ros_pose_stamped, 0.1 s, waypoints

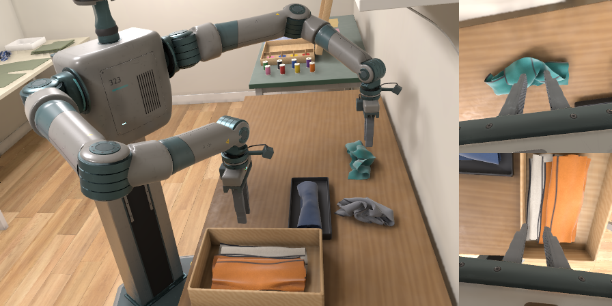R 507 22 153, 0 0 -100, 50 -87 0, 32. L 542 629 105, 0 -1 -100, 57 -82 0, 35. Base. Camera 1212 -605 895, -66 57 -50, 70 70 -13
right_pose: {position: {x: 0.5072, y: 0.0217, z: 0.1528}, orientation: {x: 0.966, y: 0.259, z: 0.000, w: 0.000}}
right_gripper: {position: 0.0316}
left_pose: {position: {x: 0.5420, y: 0.6295, z: 0.1054}, orientation: {x: 0.954, y: 0.300, z: -0.001, w: 0.003}}
left_gripper: {position: 0.0348}
base: {forward: 0.0000, left: 0.0000, turn_left: 0.000}

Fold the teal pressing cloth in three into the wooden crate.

right_pose: {position: {x: 0.5065, y: 0.0216, z: 0.1529}, orientation: {x: 0.966, y: 0.258, z: -0.001, w: 0.000}}
left_pose: {position: {x: 0.5280, y: 0.6578, z: 0.0954}, orientation: {x: 0.955, y: 0.297, z: 0.000, w: 0.002}}
base: {forward: 0.0000, left: 0.0000, turn_left: 0.001}
